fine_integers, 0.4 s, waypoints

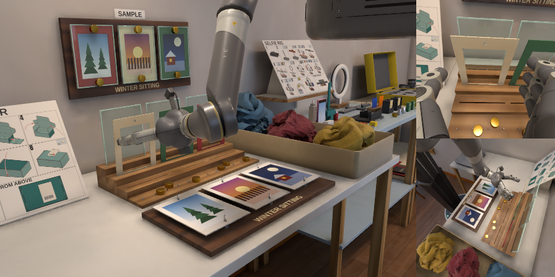R 643 -66 169, 92 -26 -28, -27 -96 0, 141, tips 0 -83 176, 30 81 178, 0 81 178, -30 82 178. Camera 16 666 401, 50 -83 -25, -86 -51 -3
64280,-6582,16918,23625,-3258,17774,14134,0,-8324,17551,3034,8130,17761,0,8140,17790,-3035,8152,17764

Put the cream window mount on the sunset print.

68821,-6738,14286,21353,-2799,20232,14180,0,-8342,17534,3034,8148,17747,0,8103,17824,-3034,8170,17751
